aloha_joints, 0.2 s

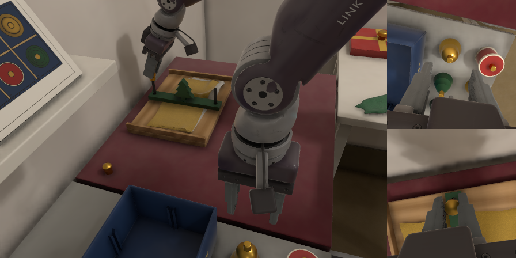R joints 2 65 8 43 0 40 0, 718 -210 110, 41 -2 -91, -3 -100 0, 20. L joints 0 6 31 112 0 31 -91, 371 191 144, 0 0 -100, -100 1 0, 51. Torso joints 674. Base. Camera 350 473 533, 27 -72 -64, -95 -30 -6
[0.008, 0.104, 0.537, 1.958, 0.001, 0.541, -1.590, 0.54, 0.031, 1.126, 0.140, 0.751, -0.004, 0.698, 0.004, 0.21, 0.674, 0.000, 0.000, 0.000]

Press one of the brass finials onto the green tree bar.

[0.008, 0.104, 0.537, 1.958, 0.001, 0.541, -1.590, 0.54, 0.031, 1.134, 0.140, 0.747, -0.005, 0.693, 0.005, 0.00, 0.674, 0.000, 0.000, 0.000]
